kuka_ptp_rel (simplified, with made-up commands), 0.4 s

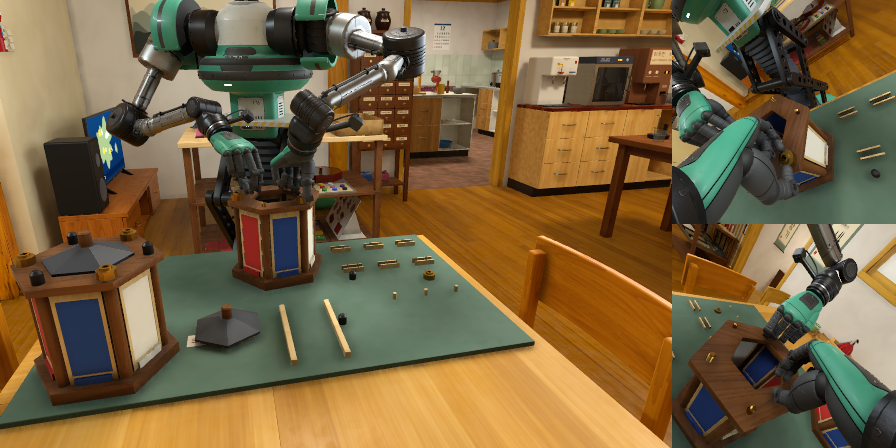R joints 30 22 -64 113 23 -54 18, 364 127 213, 14 22 -97, 55 79 26, 15, tips 15 32 125, 24 62 125, 6 62 125, -10 40 66, -21 39 60. L joints 73 55 -92 85 115 -87 -115, 389 250 197, 1 0 -100, 77 64 1, 13, tips 17 -25 106, 18 -62 106, 6 -44 73, -10 -40 65, -22 -39 59. Torso joints 372. Base. Camera 1255 513 468, -92 -20 -34, -21 98 0

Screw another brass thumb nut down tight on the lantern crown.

R: PTP_REL {A1 0.03, A2 -0.06, A3 -0.01, A4 -0.04, A5 -0.01, A6 -0.05, A7 0.01}
R: GRIP(26.7)
L: PTP_REL {A1 0.66, A2 -4.24, A3 -0.55, A4 -2.49, A5 -3.85, A6 -7.20, A7 -10.91}
L: GRIP(0.0)
L: SET_thumb({thumb_x 2.0, thumb_y -13.1, thumb_z -7.2})
L: SET_index({index_x 3.1, index_y 11.9, index_z -7.5})
L: SET_middle({middle_x 0.1, middle_y -0.1, middle_z -2.4})
L: SET_ring({ring_x 0.0, ring_y 0.0, ring_z -2.5})
L: SET_little({little_x 1.0, little_y -1.0, little_z -1.4})
